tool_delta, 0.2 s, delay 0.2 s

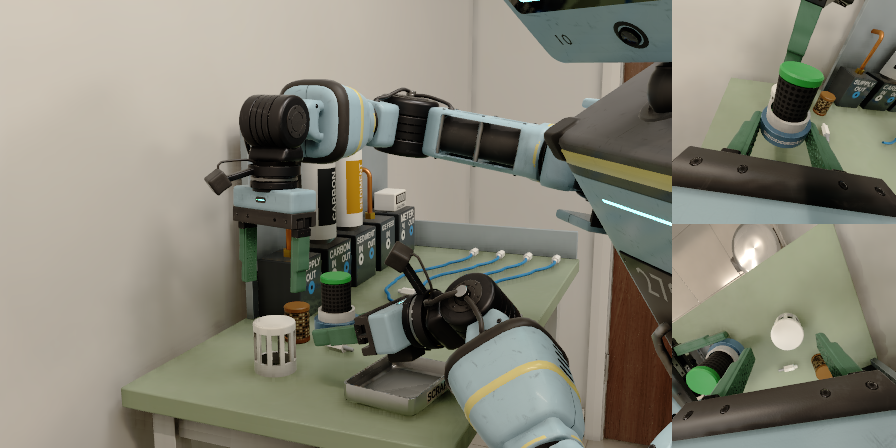R -89 280 1035, -4 100 -6, -76 1 65, 83. L -2 334 974, -77 28 58, 60 -1 80, 57. Base. Camera 412, 0 20 98, 100 1 0

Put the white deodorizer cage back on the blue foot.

R498505528499492500500 L500500500500500500490 B500500500
